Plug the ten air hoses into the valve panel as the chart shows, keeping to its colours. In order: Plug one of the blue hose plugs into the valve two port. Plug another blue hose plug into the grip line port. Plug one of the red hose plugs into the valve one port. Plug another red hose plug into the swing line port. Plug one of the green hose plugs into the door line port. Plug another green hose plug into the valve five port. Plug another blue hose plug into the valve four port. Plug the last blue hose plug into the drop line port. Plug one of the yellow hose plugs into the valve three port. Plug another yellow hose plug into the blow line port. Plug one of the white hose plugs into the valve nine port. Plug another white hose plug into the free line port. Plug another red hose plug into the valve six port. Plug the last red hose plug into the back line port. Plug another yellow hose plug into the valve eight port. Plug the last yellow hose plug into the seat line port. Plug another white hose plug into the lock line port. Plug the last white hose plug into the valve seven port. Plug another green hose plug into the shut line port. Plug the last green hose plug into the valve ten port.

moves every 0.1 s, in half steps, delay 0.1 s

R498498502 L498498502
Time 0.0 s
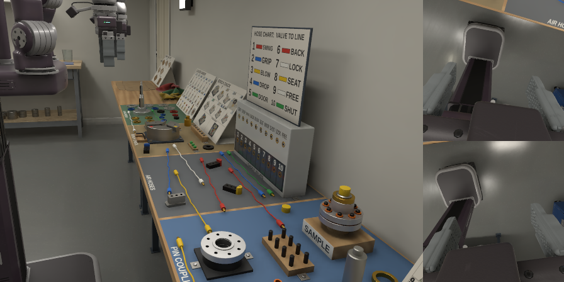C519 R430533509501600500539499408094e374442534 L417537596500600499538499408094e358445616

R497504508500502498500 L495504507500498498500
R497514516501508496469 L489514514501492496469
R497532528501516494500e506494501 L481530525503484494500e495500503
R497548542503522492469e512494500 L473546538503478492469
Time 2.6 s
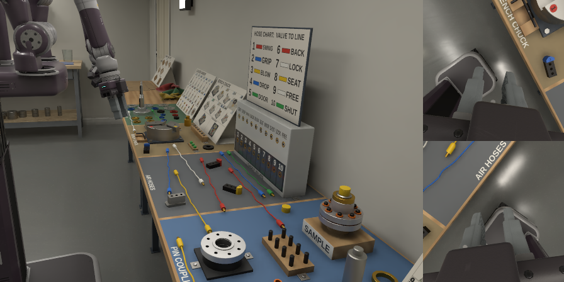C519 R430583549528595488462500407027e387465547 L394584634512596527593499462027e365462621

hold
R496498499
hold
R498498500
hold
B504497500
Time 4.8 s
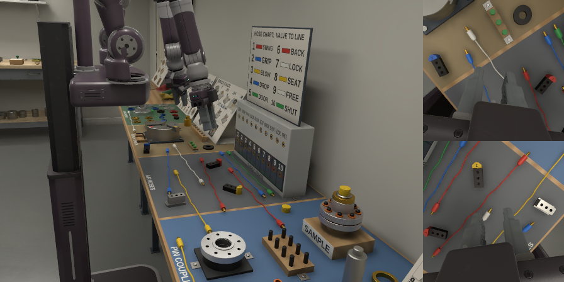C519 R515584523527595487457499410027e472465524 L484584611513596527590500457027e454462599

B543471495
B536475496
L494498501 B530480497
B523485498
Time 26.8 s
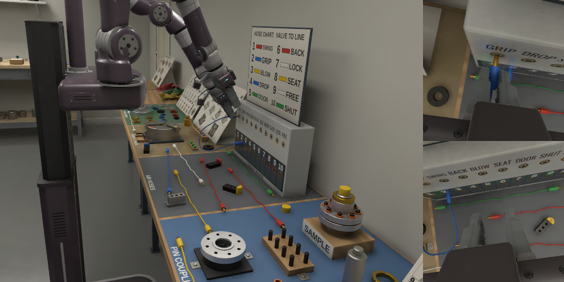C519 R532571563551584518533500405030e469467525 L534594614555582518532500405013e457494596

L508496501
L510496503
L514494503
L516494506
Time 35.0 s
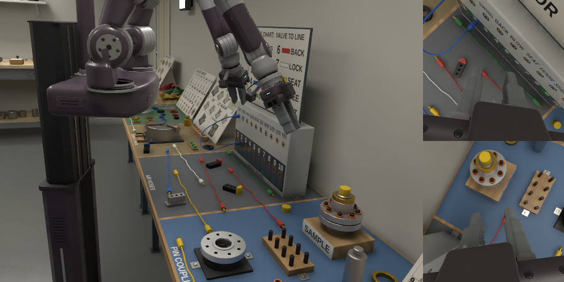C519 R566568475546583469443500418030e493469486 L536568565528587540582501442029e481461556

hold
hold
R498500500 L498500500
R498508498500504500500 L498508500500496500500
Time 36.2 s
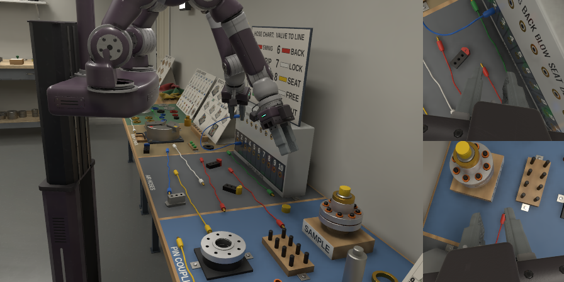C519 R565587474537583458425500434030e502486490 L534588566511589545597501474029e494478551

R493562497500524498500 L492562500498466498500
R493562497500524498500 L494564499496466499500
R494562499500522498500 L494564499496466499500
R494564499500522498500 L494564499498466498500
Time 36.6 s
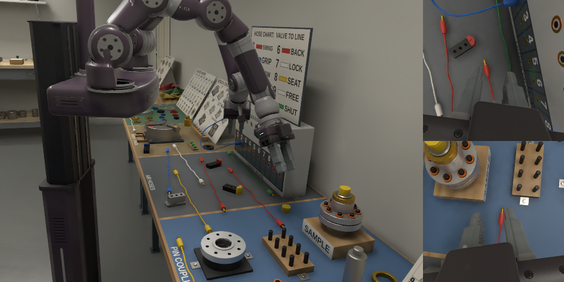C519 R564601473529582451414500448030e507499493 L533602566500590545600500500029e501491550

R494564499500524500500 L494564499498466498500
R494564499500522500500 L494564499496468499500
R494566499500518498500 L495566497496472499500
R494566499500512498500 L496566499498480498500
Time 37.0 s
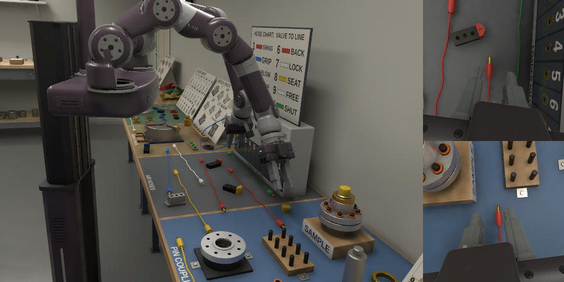C519 R563615473521582447407500463030e510514494 L532616566489590542597501524029e507504551

R496562499500508498500 L496562501500488498500
R498548498 L498548500
R498532498 L498532500
R498514500 L498514500
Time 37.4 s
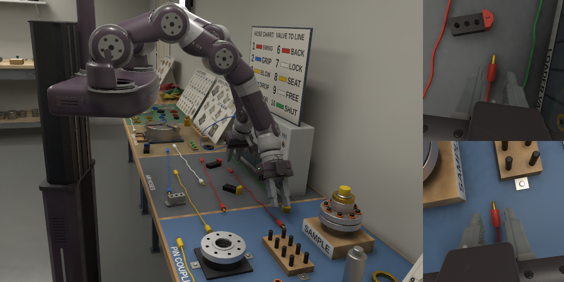C519 R563627473518582445405500469030e511525495 L532628566486590540595500532029e508515551

R498502500 L496504501
hold
hold
R500514498 L498514500
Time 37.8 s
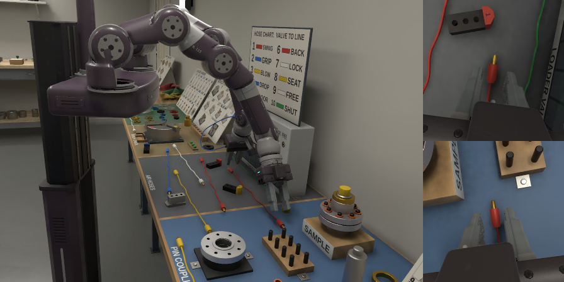C519 R563628473519582446405500468030e511526495 L532629566487591540595500532029e508515551

R503530495500502502500 L498530502
R501538494 L498538502498500500500
R502532498 L498534502
R498526500 L498524500
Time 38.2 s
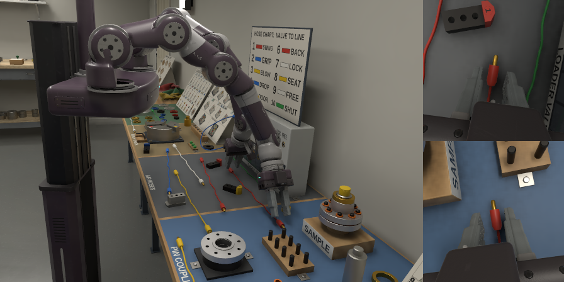C519 R563635472517582445405499469030e511533494 L532636566486591540595501532029e509522551

R496518501 L498516500
R496508501 L498508500
R498502500 L496504501
hold
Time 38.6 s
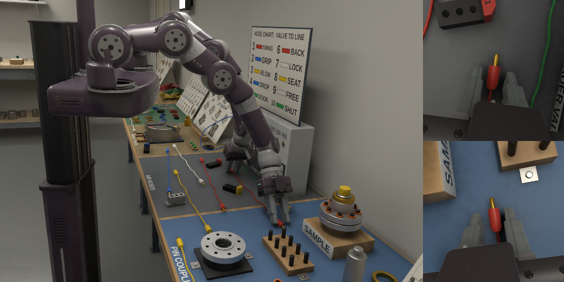C519 R563638472517582445405499469030e511536494 L532639566486591540595501532029e509525551

L498500500
R498500498500500500471 L500498500500500498471
hold
L498500500500500500500
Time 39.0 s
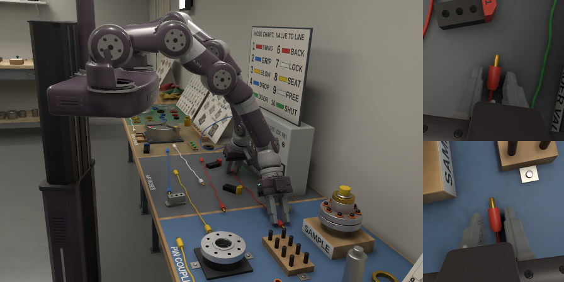C519 R564638472517582446405499469014e511536494 L532639566487591539595500532014e509524551

hold
hold
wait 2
Re496510499
hold
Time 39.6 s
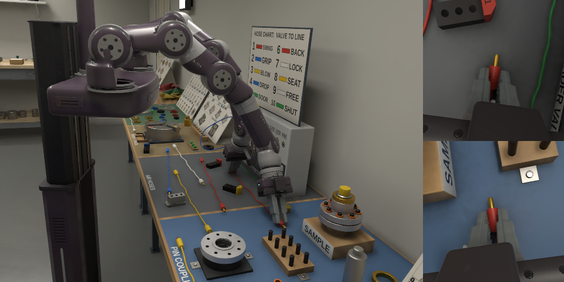C519 R564638472517582446405500469014e511537494 L532639566487591540595500532014e509525551

hold
R498484500 L498482500
R496464501 L498462500
R495434507502498500500 L498434502500502500500
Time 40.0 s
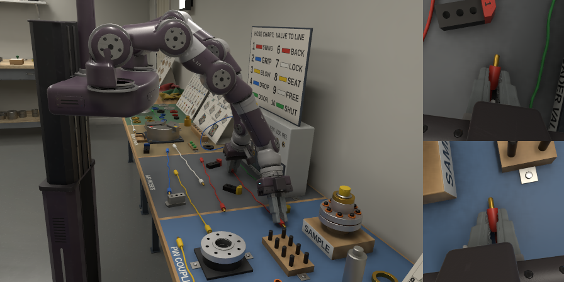C519 R564635472518582446405500469014e511533494 L532636566487591539595500531014e509521551

R492410512502496502500 L495412505500506500500
R491394518504494501500 L492398512498510500500
R490390522505494503500e456424497 L493392518496512503500e494444509
R489390525505494505500 L494388520496514503500
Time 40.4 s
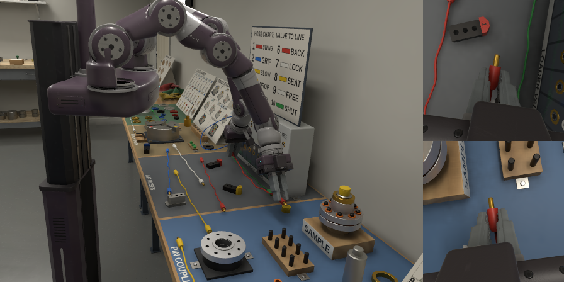C519 R563615476520584449407501464014e506514494 L531616568490592539597500525014e505502554

R489390527507492505500 L492386520496516501500
R489390527507492505500 L492388520498516500500
R489390527507492505500 L492390520498514502500
R489390527507492505500 L494390520496514503500
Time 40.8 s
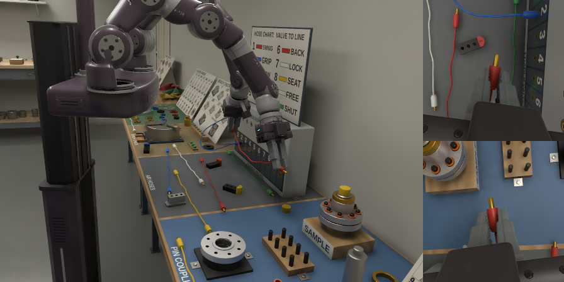C519 R560592481522587455409501458014e499495494 L530593572495593537599500514014e496481558

R489390527505492505500 L494390520496516503500
R489392529505492505500 L492390522498516502500
R488396533507490505500 L493394524498516502500
R485412546509488504500 L490412533498518502500
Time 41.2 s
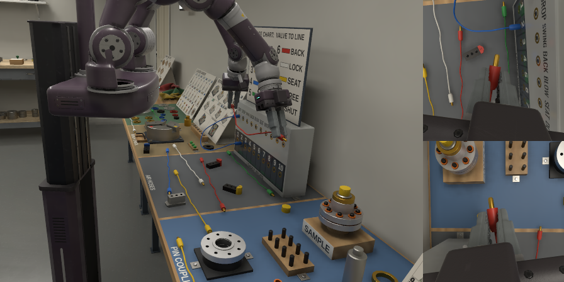C519 R559570488523589460412501452014e491479493 L529570576499594535600501501014e484464564

R480434561511484504500 L486434544496520503500
R474462583513480504500 L481462559496524501500
R467484600515478503500 L480482573498528500500
R465494609517476503500 L477494578498530500500
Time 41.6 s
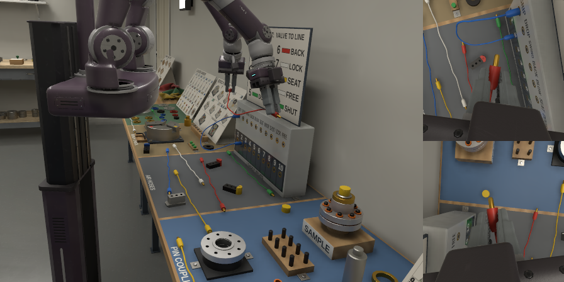C519 R554561504525592471420504440014e485472497 L526561588504595532599501484014e475456570

R463498611519474502500 L475498578498530500500
R463498611519472502500 L475498577498530498500
R465500609516470501500 L477498576500532498500
R466498605518468496500 L478496572502534498500
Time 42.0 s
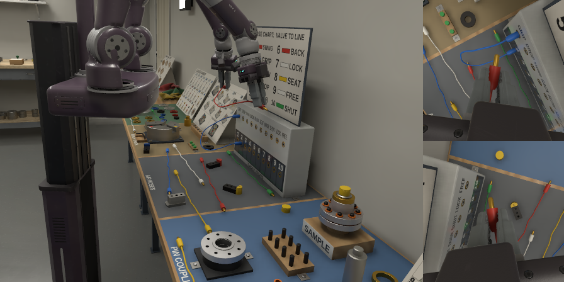C519 R547561527529595487433510426014e480471502 L522561605512595528593500462014e470454578

R467498600519468494500 L479496569502534498500
R467498598519468494500 L479496567502534498500
R469498598519466492500 L481496567504534497500
R468498596519466492500 L482496565504534497500
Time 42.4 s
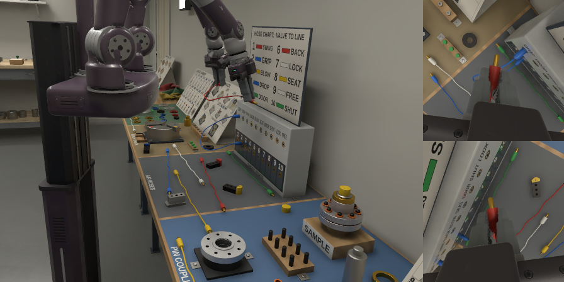C519 R540561549534594506453523415014e476470507 L518561620521595525580498440014e467452586

R468498594519468494500 L482498563502534498500
R471504581517470494500 L484500554501530496500
R477510568517472493500 L485502548504526497500
R481520557514472489500 L486506542505524497500e500506533
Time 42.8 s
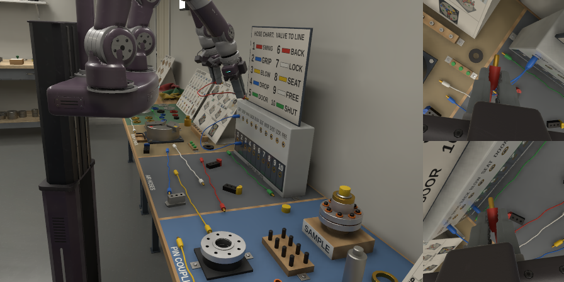C519 R535562566536590524473535410014e474472511 L515562632528594520565497424014e468450595

R483534548513472485500e500506510 L486514533505524497500e496518529
R485548546514470481500 L489522529505524497500
R484558544516470480500 L491526526505524495500
R486556544518470480500 L491524524505524495500
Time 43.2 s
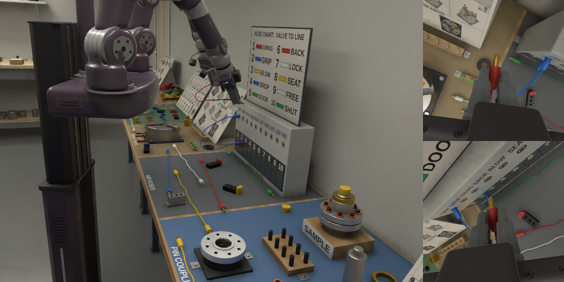C519 R533572577540583540497545411014e475478515 L513566640533593518551498414014e466456599

R486558542518470480500 L490524522505524495500
R486560542519472482500 L492522522505522495500
R486560542518476486500 L494524520504518497500
R488562543516480489500 L497524517504514497500
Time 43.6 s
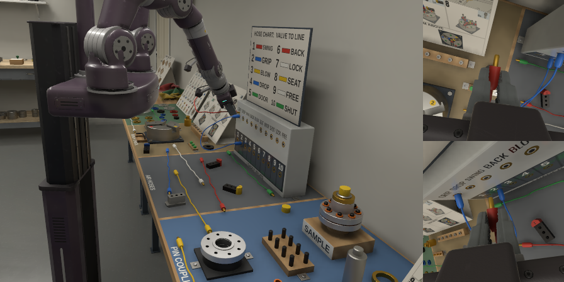C519 R530585586540572557520554418014e478490519 L512572645539591515537499407014e463464602

R491566547511488494500 L500524510504510497500
R493570548507494496500 L501522504502506500500
R494570550504496497500 L500520500500502500500
R496570552 L502522500
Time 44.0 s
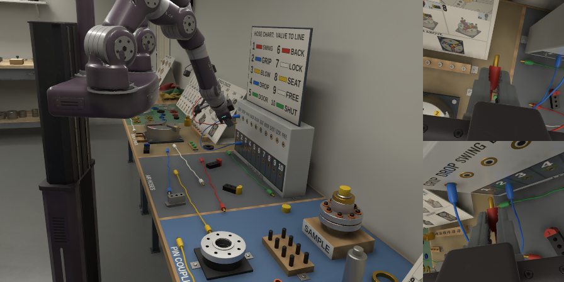C519 R529600597538568563526557422014e480506526 L512577647540591514532500405014e463470604

R496570552 L502522500
R496570550 L502520500
R495566548 L502518500
R496556542 L502516498
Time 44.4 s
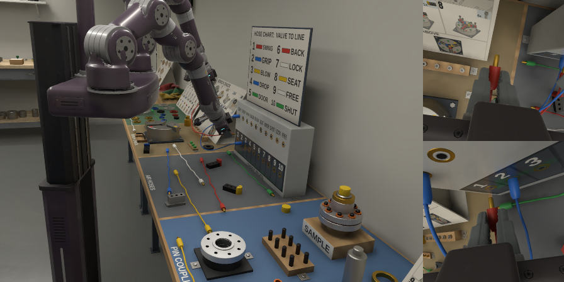C519 R529615608538568563527557422014e480524533 L513582647540590514532500405014e465474606

R496540529 L502512498
R497524517 L500506498
R497510507
hold
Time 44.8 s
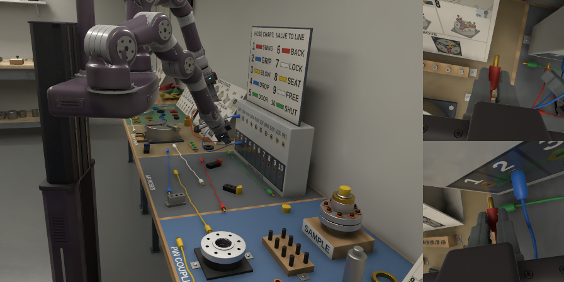C519 R529622613538568563527557422014e479533535 L514584647540590514532500405014e465476606

hold
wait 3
R499496496 L499498496
L499496494
hold
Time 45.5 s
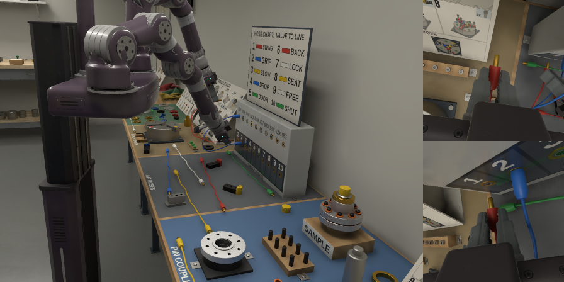C519 R529621613538567563527557423014e480533535 L514584647540590514532500405014e465476606

hold
L498498498
hold
R502498500
R506496499500502500500
R508494498
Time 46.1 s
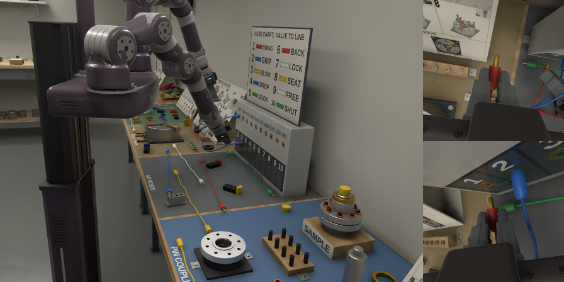C519 R529621613538567563527557423014e480534535 L514584647540590514532500405014e465476606

R508494498
R508496500502500502500
R509498502
R508498500500500500500
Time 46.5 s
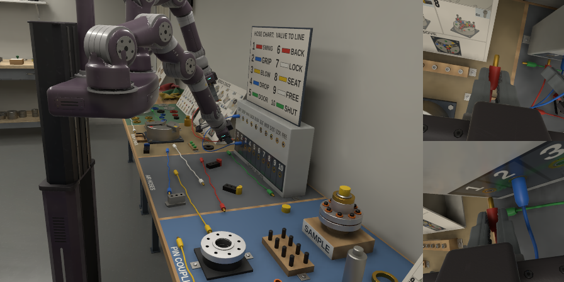C519 R531621613538567563526558423014e481534535 L514584647540590514532500405014e465476606

R510496500
R508498500
R509498502
R509496502
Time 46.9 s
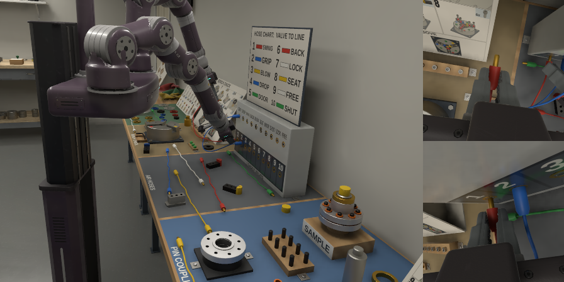C519 R534621614538567563526558423014e483534536 L514584647540590514532500405014e465476606

R510496500
R515494501
R517494503
R517496503
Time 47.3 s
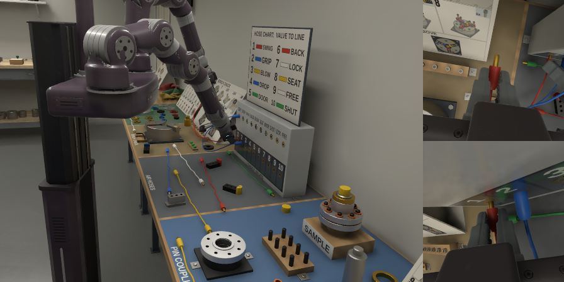C519 R535621614538568563526558423014e484534537 L513584647541590514532500405014e465476606

R515494501
R517494503
R519494504
R521494504
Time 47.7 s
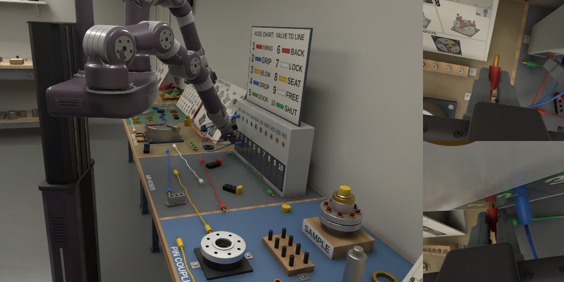C519 R535621614537568563526558423014e485533537 L513584647541590514532500405014e465476606

R524494505
R525494505
R528494507
R528494507
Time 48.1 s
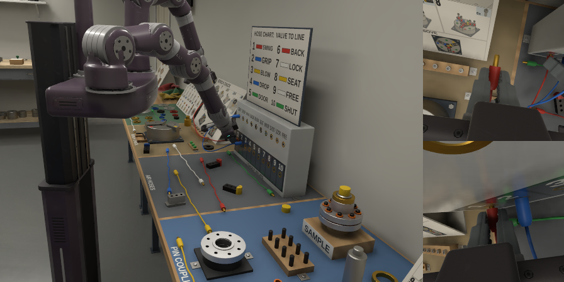C519 R536621615537568563526557422014e486534538 L513584647541590514532500405014e465476606

R525492505
R527492505
R530492506
R534490505
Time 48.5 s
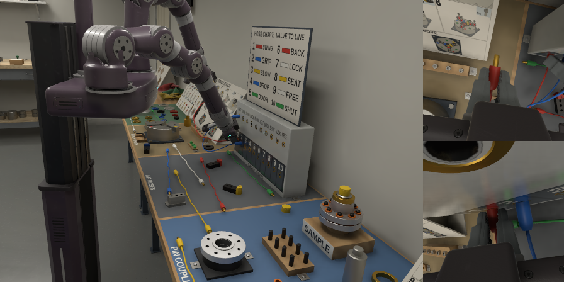C519 R537621615536569563527557423014e487533538 L513584647541590514532500405014e465476606

R536490507
R538490509
R506502499500500500500
hold
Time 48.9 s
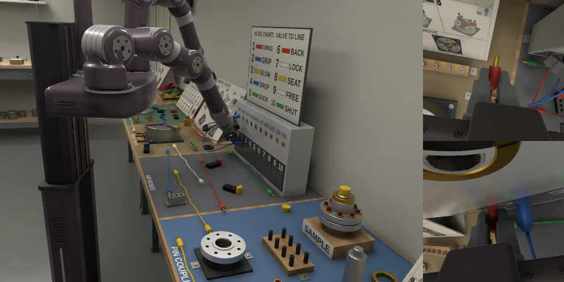C519 R537621615535569563527557423014e488532539 L513584647541590514532500405014e465476606

hold
R505500497
hold
hold
